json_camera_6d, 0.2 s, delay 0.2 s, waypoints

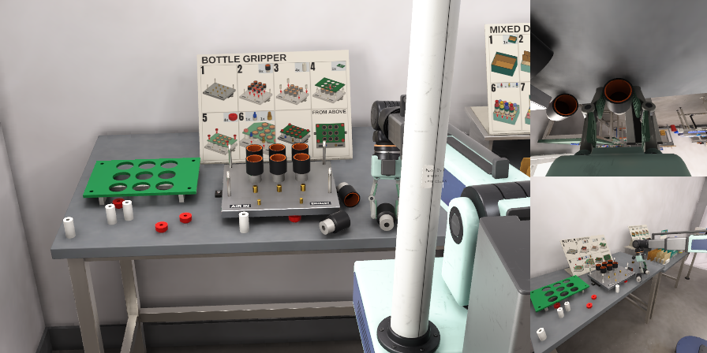R 283 85 1710, -2 100 6, 99 2 -10, 43. Camera 923, -3 -88 -48
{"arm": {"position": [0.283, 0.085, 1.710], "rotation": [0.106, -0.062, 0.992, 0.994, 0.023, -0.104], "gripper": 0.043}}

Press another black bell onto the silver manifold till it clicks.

{"arm": {"position": [0.282, 0.054, 1.693], "rotation": [0.106, -0.065, 0.992, 0.994, 0.023, -0.104], "gripper": 0.032}}
